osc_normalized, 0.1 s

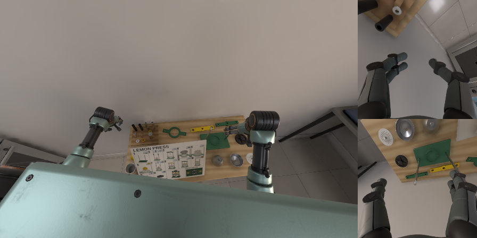R 436 -283 313, 27 -11 -96, 1 99 -11, 126, tips 0 -75 146, 12 74 147, -12 74 147. L 459 492 176, 20 30 -93, -83 56 0, 44, tips 0 33 145, 12 -28 146, -12 -28 146. Base. Camera 121 9 892, 53 6 -85, 12 -99 0

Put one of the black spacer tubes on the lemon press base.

[0.000, 0.000, 0.000, 0.000, 0.000, 0.000, -1.00, 0.000, 0.000, 0.000, 0.000, 0.000, 0.000, 0.000, 0.000, 0.000, 0.013, -0.031, -0.022, 0.021, -0.026, -0.222, 0.27, 0.000, -0.006, 0.004, 0.000, 0.000, 0.000, 0.000, 0.000, 0.000, 0.000, 0.000, 0.000]
